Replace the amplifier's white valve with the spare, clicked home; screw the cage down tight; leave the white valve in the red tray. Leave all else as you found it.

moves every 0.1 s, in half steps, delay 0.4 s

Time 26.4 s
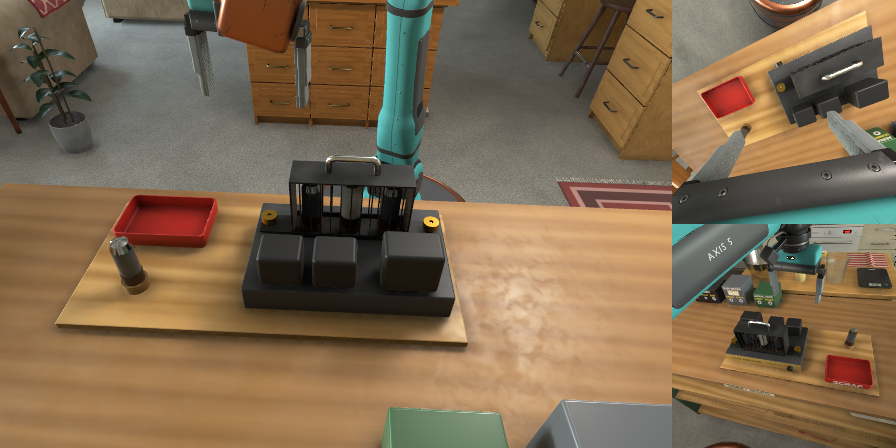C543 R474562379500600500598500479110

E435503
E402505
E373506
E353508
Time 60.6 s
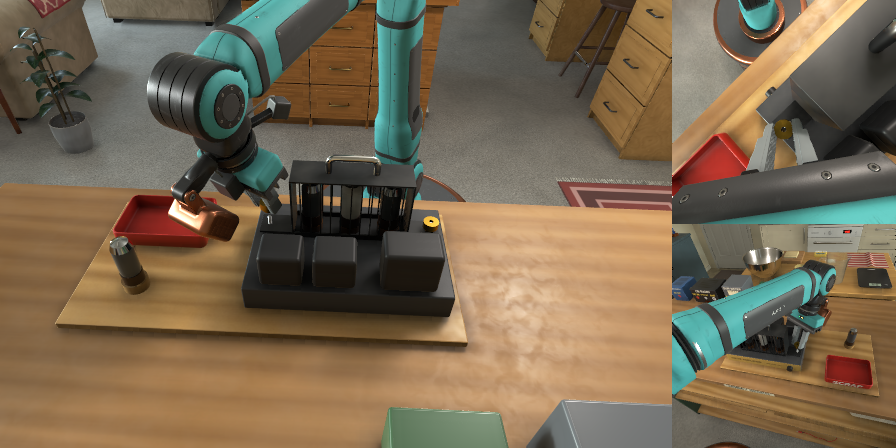C543 R474609384521592532583500445022

R461598485
R481610493
R494600499
R501576502
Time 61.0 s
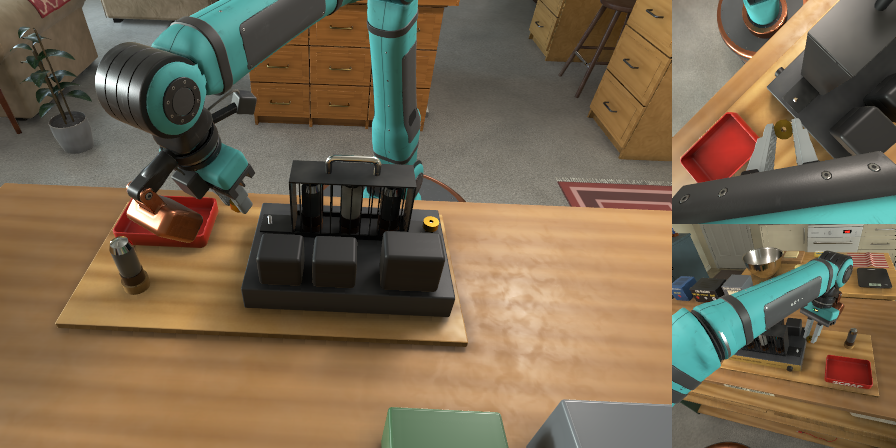C543 R462606378522592532583500444022

R501548502
R503526501
hold
R503502501500500500513
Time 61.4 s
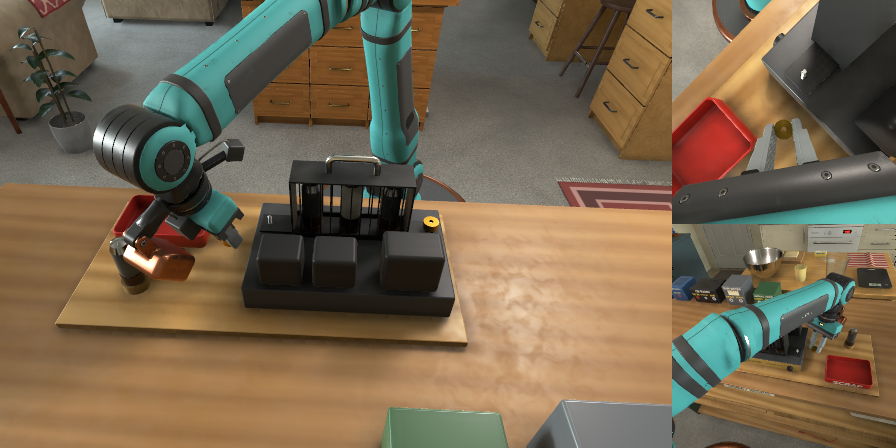C543 R459623377522592533583500445022

hold
hold
hold
hold
